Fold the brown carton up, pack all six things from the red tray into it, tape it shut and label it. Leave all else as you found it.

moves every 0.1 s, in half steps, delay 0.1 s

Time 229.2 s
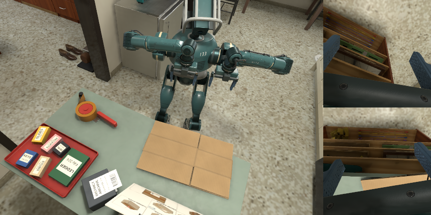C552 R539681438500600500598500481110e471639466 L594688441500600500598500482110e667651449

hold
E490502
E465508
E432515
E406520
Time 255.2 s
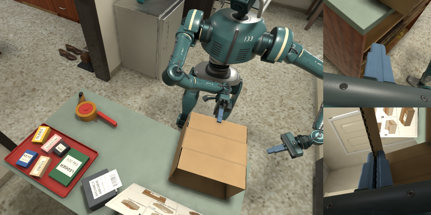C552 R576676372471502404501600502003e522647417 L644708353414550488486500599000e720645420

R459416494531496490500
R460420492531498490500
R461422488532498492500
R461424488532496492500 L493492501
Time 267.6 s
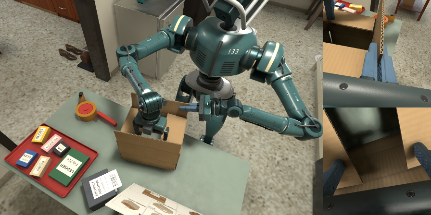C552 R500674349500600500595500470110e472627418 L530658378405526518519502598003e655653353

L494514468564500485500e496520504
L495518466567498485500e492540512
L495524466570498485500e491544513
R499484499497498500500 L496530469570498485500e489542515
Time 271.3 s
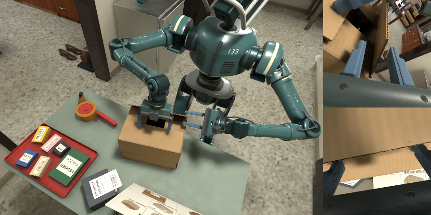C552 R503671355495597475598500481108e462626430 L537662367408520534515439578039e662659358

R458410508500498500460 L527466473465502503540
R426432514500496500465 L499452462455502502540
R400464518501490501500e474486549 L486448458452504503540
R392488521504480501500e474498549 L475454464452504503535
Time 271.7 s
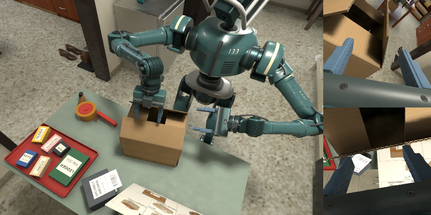C552 R494652357495597475598500482072e460619434 L545655362408527529517460590075e668653359

R388498523507468504500e478502545 L456468480452502503500
R387502524509462505500 L440486495459500504500
R391506528507460504500 L432498506473500503500
R398518535507458504500 L442510510487500502500
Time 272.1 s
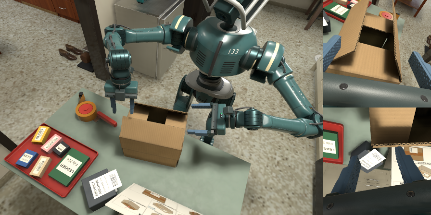C552 R469651362498598479600502504055e455620444 L536648357408534520520494598110e659648353

R409536550507458507500 L471530506
R424554561507460507500 L494546500500500500500
R440568567509460505500 L501550496
R447576571509460505500e486524560 L500548494500500500460
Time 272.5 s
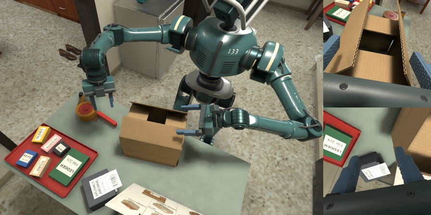C552 R449658373502599485594504535055e452624453 L528654358408534519520500598110e652651351

R450578573509460505500e490518561 L498544493500500500460
R451576572509460505500 L498538493499500499460
R450576571509458505500 L500540494500500497460
R450576571509458505500 L500540497500500497466
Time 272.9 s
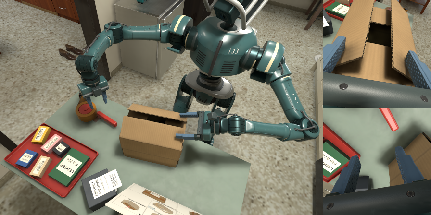C552 R438675389502600493578503562055e450629467 L528662357408533519520500598090e653655353

R450576571509460505500 L501540499
R456564560507466504500 L501540499
R478534531 L501546501
R495508506501496501500 L501542501
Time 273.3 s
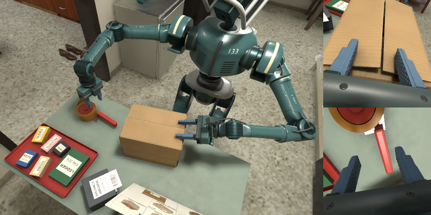C552 R427691404501600499556500583055e449633476 L528668357407533518520501598056e653659354

hold
hold
hold
hold
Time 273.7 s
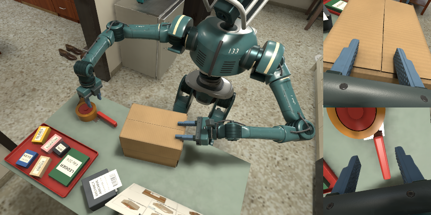C552 R427692406500600500554500584055e450633477 L528670357407531518519501598056e653660355

hold
hold
R498502496
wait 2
R512548492500500500485
R525594487500502500500
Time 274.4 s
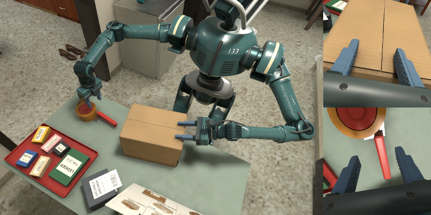C552 R427692405500600500555500584055e450633477 L528670357407531518519500598056e653660355

R518604489
R505594494e502520486
R500574500
R497548500500500500460
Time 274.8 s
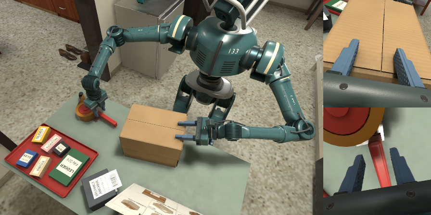C552 R431713404500600500555500583040e450638474 L528670357407531518519500598056e653660355

R497526500
hold
hold
hold
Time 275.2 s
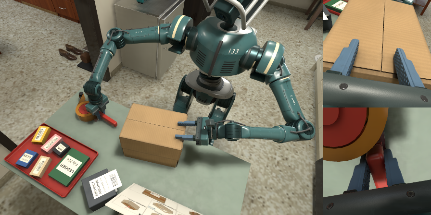C552 R430720404500600500555500583022e450640472 L528670357407531518519500598056e653660355

hold
R500472497
R502440491496502499500
R510414466483510495500 L503528500
R518400438470520489500
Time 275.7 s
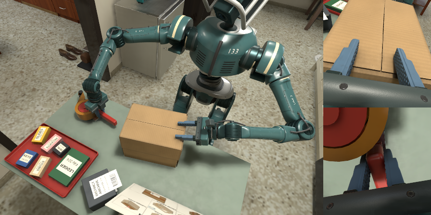C552 R431713403501600498556501583022e450639474 L528670357407531518519500598056e653660355

R526396421461526484500
R527402414454528480500
R527406416451530480500
R523410427451530480500e501488525
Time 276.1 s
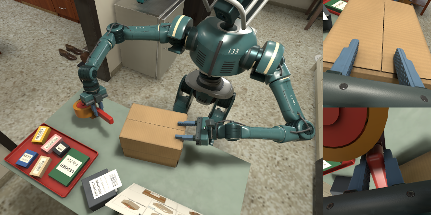C552 R436692387511594468571515569022e450635477 L528670357407531518519500598056e653660355

R521410438449530479500e502484531
R519412449449532479500
R516412461449532479500
R515412471449532479500
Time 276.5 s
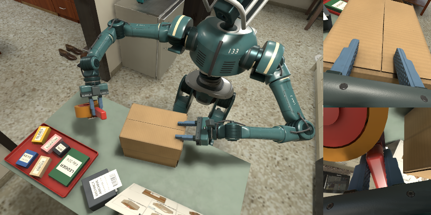C552 R441672373513573432588523541022e450633484 L528670357407531518519500598056e653660355

R516418479451532480500
R516424488452530481500
R514446496465522485500
R510470498478514491500
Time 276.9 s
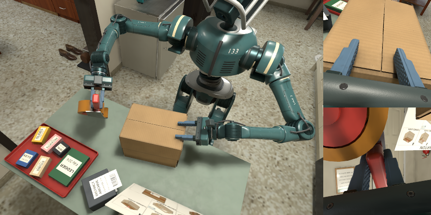C552 R445654368502540408598517510022e452632493 L528670357407531518519500598056e653660355

R507482498484510494500
R506484500487508494500
R507482501487508494500
R508482500484510494500
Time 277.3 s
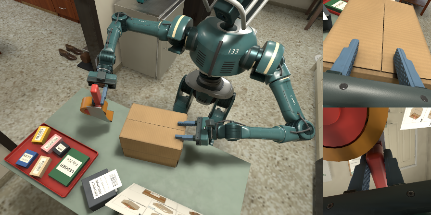C552 R447649368496526404599512499022e453631496 L528670357407531518519500598056e653660355

R508484500484510494500
R507486501487508494500
R509486502487508494500
R509486502484510494500
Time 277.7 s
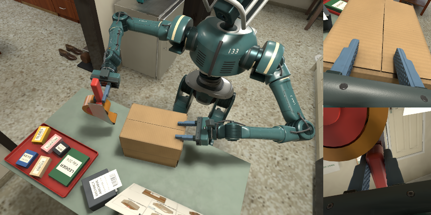C552 R449645369490516402599506491022e454631498 L528670357407531518519500598056e653660355

R507486501484510494500
R507484501484510494500
R506484503484510494500e500512500 Le497500500
R518492498490506496500
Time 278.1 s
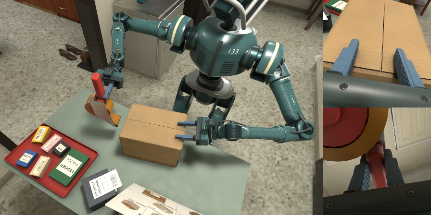C552 R451641370483504402599500483022e454632498 L528670357407531518519500598056e653660355

R535504494
R539502489
R533502490
R521502492
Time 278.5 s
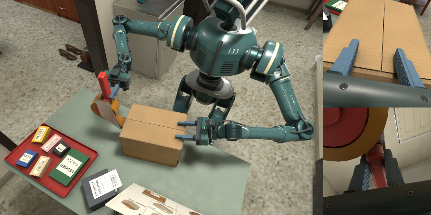C552 R458641369480500402598497480022e453636497 L528670357407531518519500598056e653660355

R510500495
hold
hold
R506496497
R507490495
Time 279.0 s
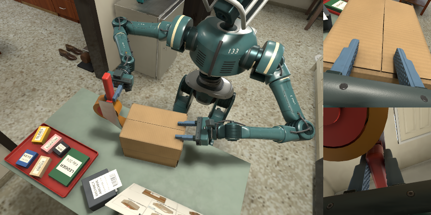C552 R460641369480500402598499480022e453637495 L528670357407531519520500598056e653660355

R507476495
R507462495
R511456497498498496500
R517454496499498501500
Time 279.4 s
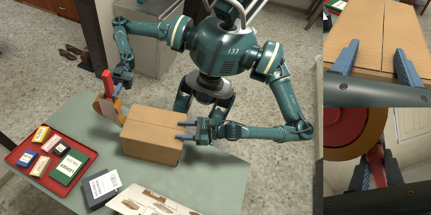C552 R460637369480500402598500480022e453636495 L528670357407531519520500598056e653660355

R515452495500498506500
R514452494502498510500
R524452492501498517500
R536456490503500521500
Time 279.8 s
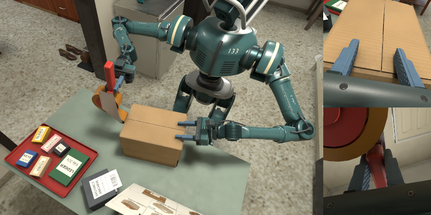C552 R463627368481501402598506481022e452635494 L528670357407531518519500598056e653660355

R549476488503500521500
R556498486502500518500
R543520488502500515500
R531532490501500511500
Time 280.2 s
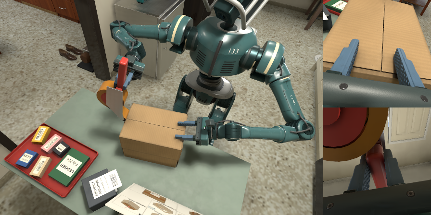C552 R473621366480500402596521481022e451638485 L528670357407531518519500598056e653660355

R533526490502500507500
R546512488503500506500 L503524503498502493510e501492496
R554506484 L505506512498500493500e502480491
R556506486e503520440 L504488517497500492540
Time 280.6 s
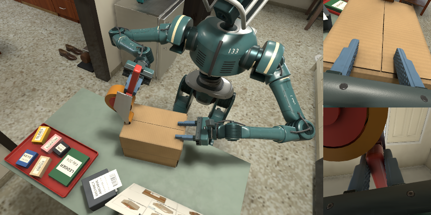C552 R482626365480499402594528481022e451643478 L528670357407531519520500598060e653660355

R559506486501498499500e507518436 L495482482497500494540
R563506487501500501500e510522426 L488484441500500500536
R569508484502500504500 L483494415503500508500
R573508482502498507500 L482500406504500517500
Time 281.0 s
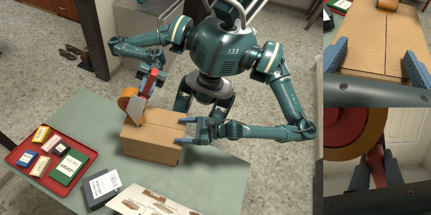C552 R495626362480499402593530481022e452648463 L527668353408534518519500598093e652657353

R576510482505498510500 L493508415503500521500
R584512481505500515500 L503514430503500521500
R592516478505500518500e555510394 L505530459502498513500
R598518478507500522500e562502395 L502542486
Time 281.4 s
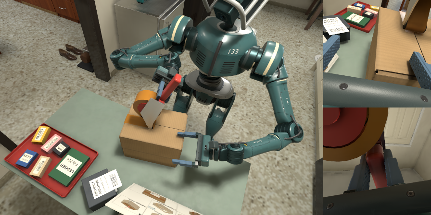C552 R512626358480499402590540482022e459652442 L525669334404519520520500598110e645667356

R602522479507500525500e570498399 L500536500
R603526475508500526500e579496404
R603530472508498526500e581496416
R601532475508498526500e584492428 L500534500
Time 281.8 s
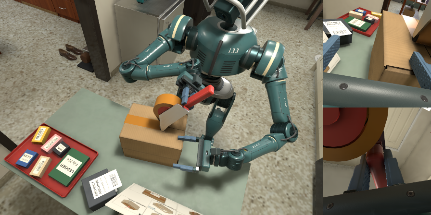C552 R535630354480499402579559483022e475652420 L525670333403514519519497598110e644670358

R595532475507500522500e583492438
R592530475507500519500e582494448
R588532477507498519500e580498459
R580528480505498515500e573502469
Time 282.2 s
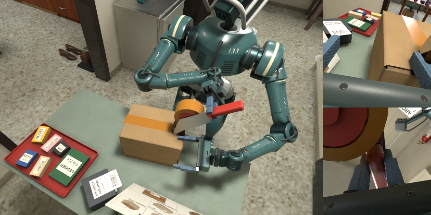C552 R557636350480499402563576486022e493649405 L525670332403513519519496598110e644671358

R561520483503500508500e561500477
R543510485501500501500e543498485
R532502488
R526500492
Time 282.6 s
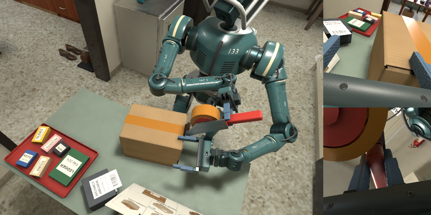C552 R571640347480500402556582488022e507648400 L525670332403513519519496598110e644671358

R512512495
R494522497
R477518501
R470514503
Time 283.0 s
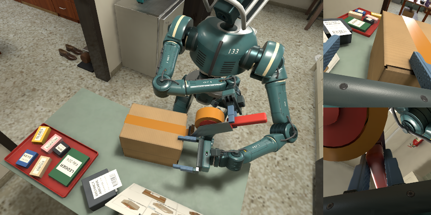C552 R574642346480499402557582488022e510650399 L525670332403513519519496598110e644671358

R477524501
R487538499502502504500
R491544498e495512506
R490544496e495510506
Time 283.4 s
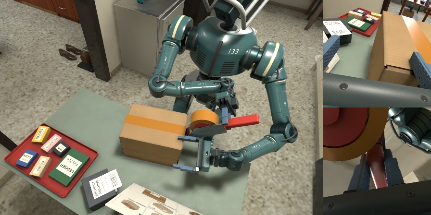C552 R571648347481500402558580488022e506653402 L525670332403513519519496598110e644671358

R490542496e495512506
R487538496502502507500e493508505
R479514500501502499500
R469488502498502490500
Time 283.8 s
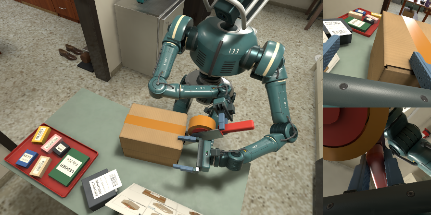C552 R571656347481500402559580488022e505657403 L525670332403513519519496598110e644671358

R465476503496502486500
R462474503496502486500
R462476503498502485500
R463478502496502486500
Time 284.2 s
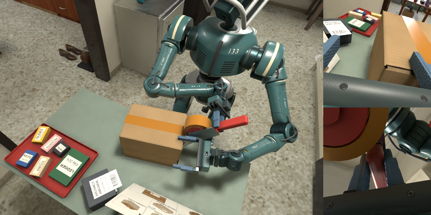C552 R565653348481500402571569486022e500658406 L525670332403513519519496598110e644671358

R473488500498502493500
hold
hold
hold
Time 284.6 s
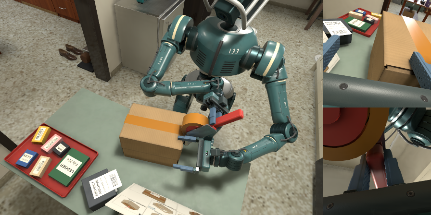C552 R562649349482500402578561485022e497659407 L526670332403513519519496598110e644671358

R514494491502502510500e522486485
R539478487504502514500e548476471
R543434488502500510500e549462466
R522398493500500503500e531450471 L500530503
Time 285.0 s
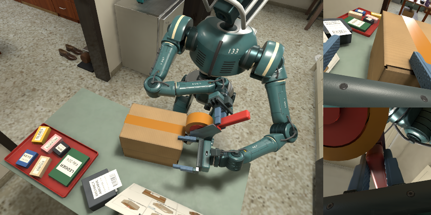C552 R567646348481500402574566486022e501657404 L525670332403513519519496598110e644671358

R483386501499500499500e498448485 L503514500486502482500
R448396507498500496500e466454499 L506498500486502474500
R414426512497498494500e429478522 L508480497486500474500
R390454517497498494500e400498545 L510466498489500477500
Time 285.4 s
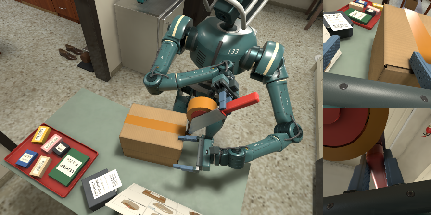C552 R561623348481501402576564485022e502647401 L526670332405525519519498598110e645666356

R378476519497500494500e393508562 L506474500492500485500
R375486519497502494500e394512576
R376490518497502494500e397510590
R378488516498502493500e403508601
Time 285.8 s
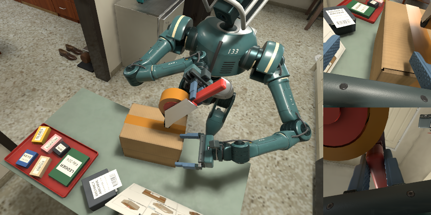C552 R533618352481500402579559485022e479648414 L527665332408534518519500598110e646657352

R376488518498502493500e417506611
R378488519497502494500e423500622 L505502507501498499500
R378488519498502496500 L527504535500488492500
R376488518498502496500 L553504567499476486500
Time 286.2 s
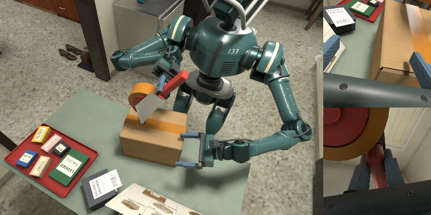C552 R506616355481500402583554483022e460649439 L528666333408536516517500599110e647657352

R379488521498500496500 L565502583501472484500
R383492519500500494500 L565504583501474484500
R385514517507498493500 L564506582502474483500
R390540517518494492500 L562508580502472483500
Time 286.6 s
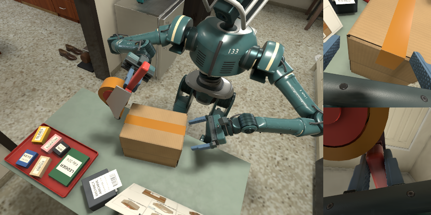C552 R479615359481501402586549484022e451645467 L542667351412547498497499600110e664647355

R406570520529490491500 L558522582501472487500
R426590522535488494500 L543530566500476492500
R458562514522492496500 L520520532
R486520504508498500500 L505508507
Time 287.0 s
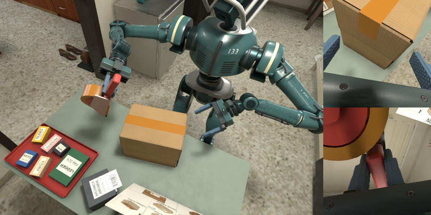C552 R460631363489523403590544501022e451637487 L553671367418554482479500598110e671650360

hold
hold
R501498501500500500500
hold
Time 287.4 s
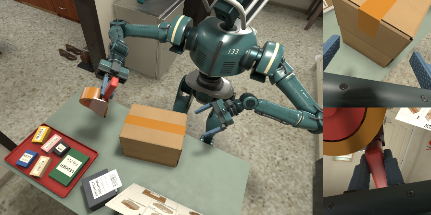C552 R459632363490525404590544502022e451636488 L553672367418554482479500598110e671651360

R489522503508496500500 L496522504500498503500
R465570512528490496500 L488566516498494509500
R446606518541486494500 L487578521498494509500
R442616523545484492500 L494542513
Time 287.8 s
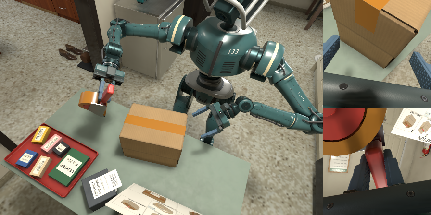C552 R454643365496539408591540513022e451636489 L552681369417551480476500597110e671657362

R445616526548482495500 L499510504499500501500
R449616532551478500500e496514469
R457614542553474507500e495514461
R469604550553472516500e497514462
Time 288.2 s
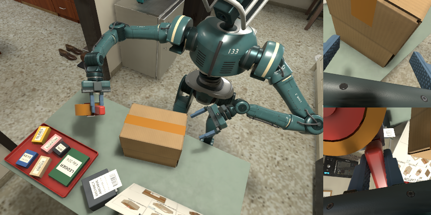C552 R442669372511570429588526539022e451638485 L551684370416550479476500597110e670662365

R476600559554470521500e497510462
R475594569554470524500
R473596578552470526500
R472596585551470524500
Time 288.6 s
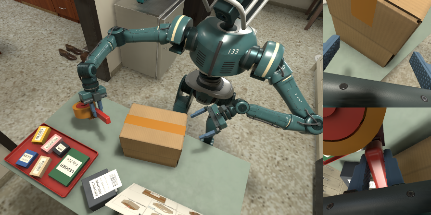C552 R436691386511593466572516567022e450641478 L551684370416550479476500597110e670662365

R473596584547472523500
R478590566535478518500
R485578543523486513500
R493560520512494508500
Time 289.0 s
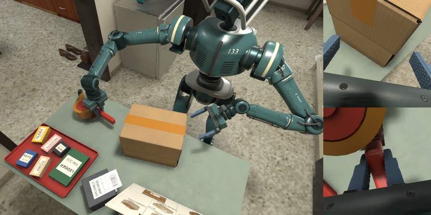C552 R431712402502600497556502583022e451645475 L551684370416550479476500597110e670662365

R499540504503500503522
R500516500
R500502500
hold
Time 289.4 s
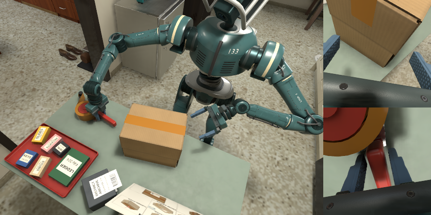C552 R430719404500600500555500583040e452648474 L551684370416550479476500597110e670662365

hold
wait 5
R500500503
hold
hold
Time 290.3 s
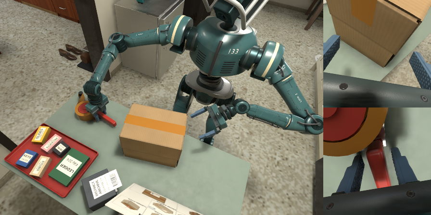C552 R430719404500600500555500583044e452647474 L551684370416550479476500597110e670662365

hold
R503448500
R507398498497500494540
R529390489486500479540e494462522
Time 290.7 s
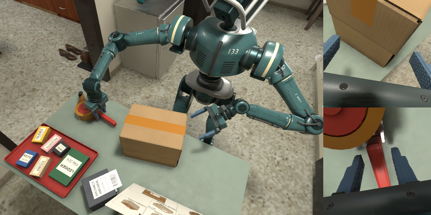C552 R431712404500600499556500583044e451646475 L551684370416550479476500597110e670662365

R551408479475500464540
R562432473469500456540
R569448468466502451540 L497500500
R572454465465502447535 L487506502
